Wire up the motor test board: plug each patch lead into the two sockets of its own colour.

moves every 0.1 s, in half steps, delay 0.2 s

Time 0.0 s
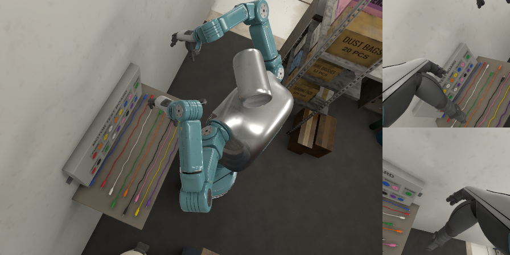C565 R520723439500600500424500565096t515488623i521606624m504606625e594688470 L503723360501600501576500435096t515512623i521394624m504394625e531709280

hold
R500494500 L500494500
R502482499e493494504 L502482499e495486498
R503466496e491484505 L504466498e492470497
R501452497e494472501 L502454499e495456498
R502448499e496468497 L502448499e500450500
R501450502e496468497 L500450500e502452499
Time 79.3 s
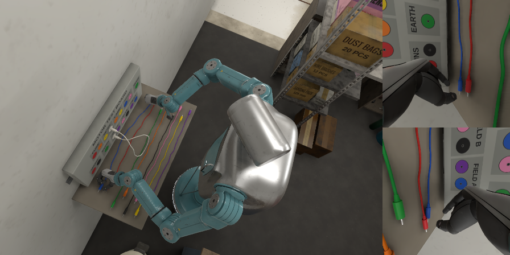C565 R487826438509574567401501513010t515529624i515565625m506543574e562756438 L433828309456574450574499433011t515472625i515435626m506457574e520786263

R483502502504532500500 L484502508499472503500
R486502503503526501500 L489502508499478503500
R492502502501518502500e477500474 L494502505498484501500e485490528
R496502500501510502500 L496500505500490500500e485490515
hold
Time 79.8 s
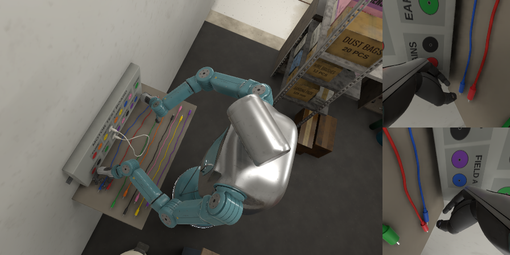C565 R485826438526572564408500539010t515529624i515565625m506543574e554759428 L430829310467573440588500452011t515472625i515435626m506457574e517785275

R499500498500502500500 L500500500500498500500
hold
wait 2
L500502500
L499502498
hold
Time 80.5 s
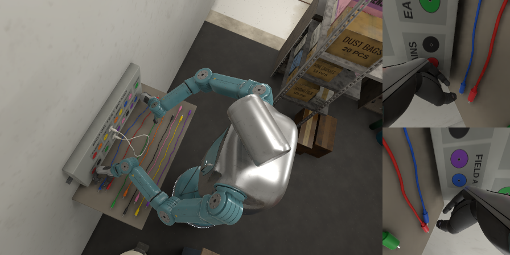C565 R485826438528572564409499541010t515529624i515565625m506543574e553759427 L430828310469573439589500455011t515472625i515435626m506457574e516784276

hold
hold
R496506493502500499500 L500504500496498502500
R493512483505500497500 L503508501495496503500
R491516478505498497500 L503512501493496504500
R490516476505498497500 L501512502493494504500
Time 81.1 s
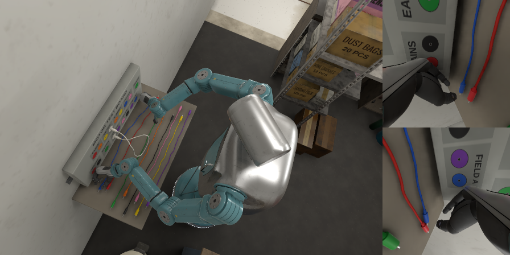C565 R484827437528571564409499541010t515529624i515565625m506543574e551760425 L430829310469572438590500455011t515472625i515435626m506457574e516784277

R491518478505500497500 L501512502493494504500
R493518479507500496500 L501512502493496504500
R496522484507500496500 L501514502495498503500
R499524494510502497500 L500512500496500502500
R504522503508504498500 L500512500496500502500
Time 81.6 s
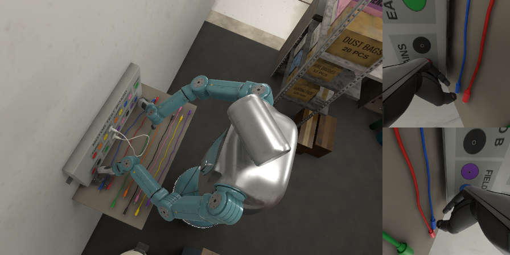C565 R482832431530566569409500540010t515529624i515565625m506543574e548763415 L430832310469566432591501459011t515472625i515435626m506457574e516784282

R509518509505506497500 L501512502495500503500
R513512516504510498500 L501514502
R515504519502512499500 L501512502496500502500
R513502520500512500500 L500510500496500502500
R510502519500510500500 L500508500
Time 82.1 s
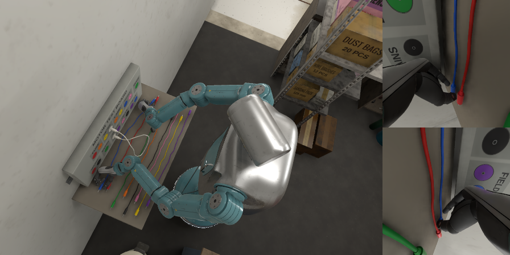C565 R485836434536562570412499547010t515529624i515565625m506543574e547765410 L430836310468563429591501459011t515472625i515435626m506457574e516784284

R506502512 L500504500
Rt501499500
hold
hold
R500504500t501504500i501497500 L499504498t501494500i500506500
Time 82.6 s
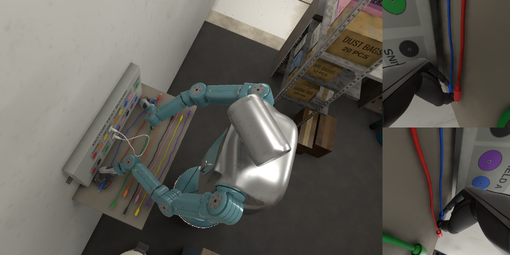C565 R486836437540562568414499551010t514529624i515565625m506543574e547765410 L430836310468562429591501459011t514472625i515435626m506457574e516783285

L499506498
R500504500i500496500 Lt501494500i501507500
R500506500t501504500i500496500 Lt501494499i501508499
Rt501504500i501495500 L502506499499500498500t501494499i501509499
Rt501504500i501494500 Lt501494500i501510499
Rt501505500i501493500 Lt501500500i501506499
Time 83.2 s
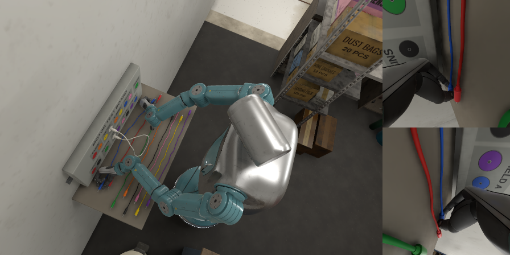C565 R486836437539562568414499551006t514532624i515563626m506543574e547766410 L430836310467562429591501459002t514465624i515439627m506457574e516783285

Rt501505500i501492499 Lt501496498i502510496m500500499
Rt500505500i501491499 Lt502491496i503513494m500500497
R504502500t500501500 L504502498t502487496i503514494
R506480499499498498500t501505498i502490497 L506482499500502500500m500500497
R507452496499490498500t501509496i502486495m500500497 L513454502500506500500m500500497
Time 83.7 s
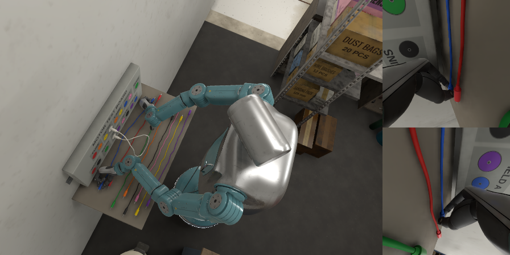C565 R486836437539562568414499551001t514536625i515561627m506543574e547766410 L430836310467562429591501459000t515464624i516442626m506456572e516783285

R512430494500478500500t502513496e522462585 L526424507500516500500t501490497i501512496m500500497
R523428488500468500500t502514495i502489496m500500497e532456592 L546412514499524498500t501491497i501511496m500500497
R533436481500464500500t502515495i502488496m500500497 L562416524500530500500t501490497i501512496m500500497
R539446475500464500500m500500497 L570424535498532501500t502489496i502513495m500500497
R544454472501464497500t501512496m500500497 L577432543498534501500t502488496i502514496m500500497e516508462
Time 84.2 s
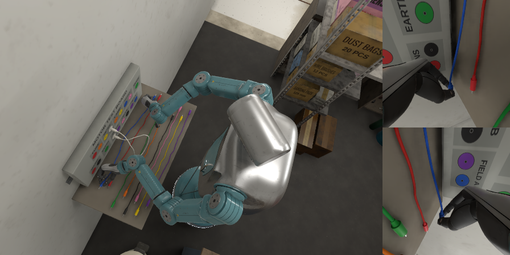C565 R490820434524562575405499531000t515536624i516557626m506543570e554757430 L439818314456562435583501444000t515464624i516442626m507456568e521787272

R548458470501462497500 L580438546498534501500m500500497
R549462468500462500500m500500497 L580442546499532498500t501488496
R550464467500462500500 L581440548499532498500m500499498
R549468468502462499500e537472537 L581440548498532501500
R541470470502464499500t501513496m500500497 L579442547498532501500
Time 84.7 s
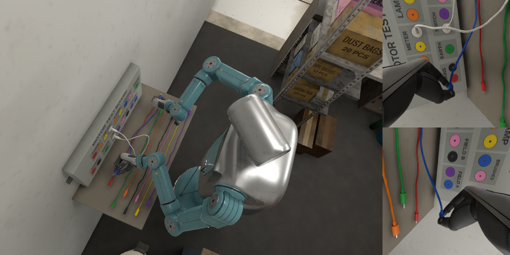C565 R500810427499562579400499500000t515536624i516558626m506544567e566750444 L457803325440562450565501424000t515464624i516443626m507456564e525789265

R529476474500464500500 L575442549500534500500
R517480477499464498500t502511497i502489496m500501498 L573444554500534500500
R502486483499462498500t502510497i502490497m500501499 L563454564500534500500
R487492489500462500500t501507498i501494498 L545468578499536498500
R470500495500462500500m500500501e519472515 L522486590499536498500t501490497i502511496
